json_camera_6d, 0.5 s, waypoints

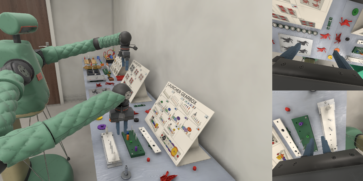R -72 204 865, -3 93 37, -95 9 -29, 24. L -83 -177 1289, -3 93 37, 28 37 -89, 110. Base. Camera 613, 3 -93 -37
{"right": {"position": [-0.072, 0.204, 0.865], "rotation": [0.307, 0.358, -0.882, -0.951, 0.089, -0.295], "gripper": 0.024}, "left": {"position": [-0.083, -0.177, 1.289], "rotation": [0.961, -0.073, 0.268, 0.276, 0.365, -0.889], "gripper": 0.110}, "base": [0.000, 0.000, 0.000]}

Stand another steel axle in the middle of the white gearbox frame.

{"right": {"position": [-0.001, 0.210, 0.909], "rotation": [0.302, 0.356, -0.884, -0.953, 0.084, -0.292], "gripper": 0.024}, "left": {"position": [-0.084, -0.177, 1.289], "rotation": [0.961, -0.075, 0.268, 0.276, 0.364, -0.890], "gripper": 0.110}, "base": [0.000, 0.000, 0.000]}
